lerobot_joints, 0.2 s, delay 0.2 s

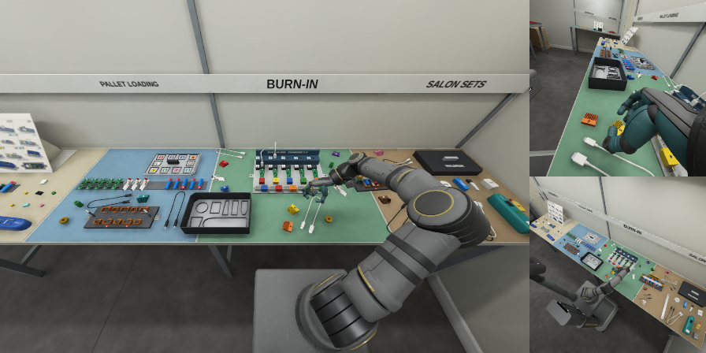R joints 62 47 53 96 8 73 -69, 406 -24 123, -49 25 -83, 46 89 0, 14, tips 14 20 90, 14 58 92, 5 36 62. Torso joints 548. Base. Head 0 48. Camera 18 158 698, 67 0 -74, 0 -100 0
{"j1.pos": 62.4, "j2.pos": 47.3, "j3.pos": 52.7, "j4.pos": 95.8, "j5.pos": 7.9, "j6.pos": 73.0, "j7.pos": -68.6, "grip.pos": 18, "thumb_x.pos": 13.6, "thumb_y.pos": 20.4, "thumb_z.pos": 90.1, "index_x.pos": 14.1, "index_y.pos": 58.1, "index_z.pos": 91.6, "middle_x.pos": 5.5, "middle_y.pos": 36.3, "middle_z.pos": 62.4, "t1.pos": 547.8, "forward.pos": 0.0, "left.pos": 0.0, "turn_left.pos": 0.0, "pan.pos": 0.0, "tilt.pos": 48.1}

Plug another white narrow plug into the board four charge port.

{"j1.pos": 59.9, "j2.pos": 54.4, "j3.pos": 48.2, "j4.pos": 96.0, "j5.pos": 4.6, "j6.pos": 66.7, "j7.pos": -72.3, "grip.pos": 18, "thumb_x.pos": 13.1, "thumb_y.pos": 20.6, "thumb_z.pos": 90.1, "index_x.pos": 14.1, "index_y.pos": 58.4, "index_z.pos": 91.5, "middle_x.pos": 5.5, "middle_y.pos": 36.3, "middle_z.pos": 62.5, "t1.pos": 547.9, "forward.pos": 0.1, "left.pos": 0.0, "turn_left.pos": 0.0, "pan.pos": 0.0, "tilt.pos": 48.1}
